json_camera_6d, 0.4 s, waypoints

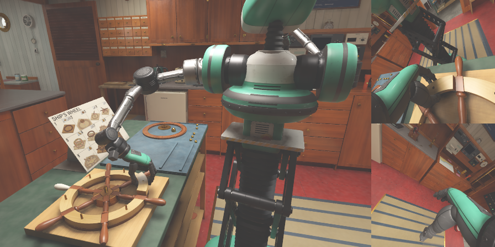R 550 -388 1314, 2 94 34, 43 -31 85, 96, tips 15 -12 123, 21 106 124, 4 106 125, -13 107 122, -28 104 102. L -159 219 826, 3 94 34, -95 13 -28, 29, tips 14 -24 124, 24 -68 125, 6 -68 126, -10 -43 56, -22 -42 51. Base. Camera 558, -2 -94 -34
{"right": {"position": [0.550, -0.388, 1.314], "rotation": [-0.905, -0.129, 0.405, 0.425, -0.309, 0.851], "gripper": 0.096, "thumb": [0.015, -0.012, 0.123], "index": [0.021, 0.106, 0.124], "middle": [0.004, 0.106, 0.125], "ring": [-0.013, 0.107, 0.122], "little": [-0.028, 0.104, 0.102]}, "left": {"position": [-0.159, 0.219, 0.826], "rotation": [0.303, 0.314, -0.900, -0.953, 0.129, -0.276], "gripper": 0.029, "thumb": [0.014, -0.024, 0.124], "index": [0.024, -0.068, 0.125], "middle": [0.006, -0.068, 0.126], "ring": [-0.010, -0.043, 0.056], "little": [-0.022, -0.042, 0.051]}, "base": [0.000, 0.000, 0.000]}

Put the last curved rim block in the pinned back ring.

{"right": {"position": [0.551, -0.388, 1.314], "rotation": [-0.905, -0.129, 0.405, 0.425, -0.309, 0.851], "gripper": 0.096, "thumb": [0.015, -0.012, 0.123], "index": [0.021, 0.106, 0.124], "middle": [0.004, 0.106, 0.125], "ring": [-0.013, 0.107, 0.122], "little": [-0.028, 0.104, 0.102]}, "left": {"position": [-0.158, 0.221, 0.827], "rotation": [0.303, 0.314, -0.900, -0.953, 0.129, -0.276], "gripper": 0.015, "thumb": [0.017, -0.044, 0.119], "index": [0.023, -0.059, 0.123], "middle": [0.005, -0.058, 0.122], "ring": [-0.010, -0.042, 0.056], "little": [-0.022, -0.042, 0.051]}, "base": [0.000, 0.000, 0.000]}
